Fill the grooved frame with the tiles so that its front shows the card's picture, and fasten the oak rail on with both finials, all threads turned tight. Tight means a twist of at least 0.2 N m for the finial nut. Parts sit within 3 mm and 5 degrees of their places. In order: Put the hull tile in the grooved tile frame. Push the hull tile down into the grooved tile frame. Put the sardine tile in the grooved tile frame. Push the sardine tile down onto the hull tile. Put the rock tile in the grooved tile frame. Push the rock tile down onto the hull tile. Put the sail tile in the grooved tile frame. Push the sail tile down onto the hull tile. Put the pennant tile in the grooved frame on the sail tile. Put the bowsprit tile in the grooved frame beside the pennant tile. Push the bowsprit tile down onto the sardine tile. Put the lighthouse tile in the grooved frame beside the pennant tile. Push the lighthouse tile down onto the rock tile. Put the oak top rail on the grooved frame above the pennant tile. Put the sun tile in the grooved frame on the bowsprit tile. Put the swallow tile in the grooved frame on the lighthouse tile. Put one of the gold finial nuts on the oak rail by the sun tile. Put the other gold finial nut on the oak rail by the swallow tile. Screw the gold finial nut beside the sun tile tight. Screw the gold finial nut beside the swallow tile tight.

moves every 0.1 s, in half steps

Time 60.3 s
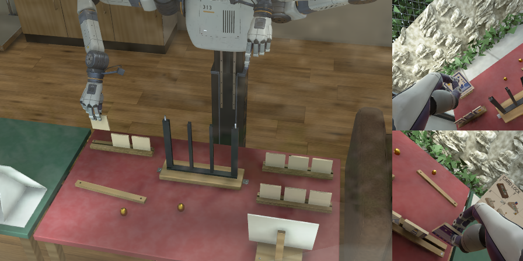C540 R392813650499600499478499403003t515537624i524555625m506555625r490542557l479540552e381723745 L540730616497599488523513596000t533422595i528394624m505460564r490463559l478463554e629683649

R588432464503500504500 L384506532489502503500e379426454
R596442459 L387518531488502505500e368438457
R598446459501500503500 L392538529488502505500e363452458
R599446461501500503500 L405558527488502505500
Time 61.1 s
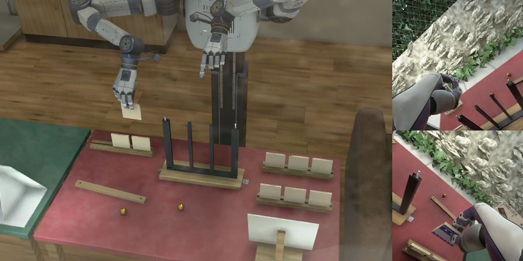C540 R431788635495600501478500403003t515537624i524555625m506555626r490543556l478541551e379731717 L503751626492595471525530592000t533422595i528394624m505460564r490463559l478463554e579672631

R600448460501500503500 L498620503488502505500e416590437
R603448459502500505500 L499622502489502503500e428620432
R602452456 L502622501491500504500e444642437
R603454454501500503500 L503622499489500503500e458656447
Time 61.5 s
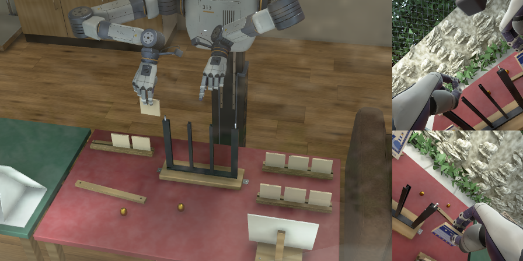C540 R451777627493600501478500403003t515537624i524555625m506555626r490543556l478541551e386731689 L503775626490593464525537589000t533422595i528394624m505460564r490463559l478463554e564694619

R601460453501500503500 L502620501489502503500e478666461
R603462454 L501620503489502503500e496672475
R604466453501498503500m500494497l500501500 L501620503489502503500e509672491
R603468450500500504500 L502618501489500503500e520662504
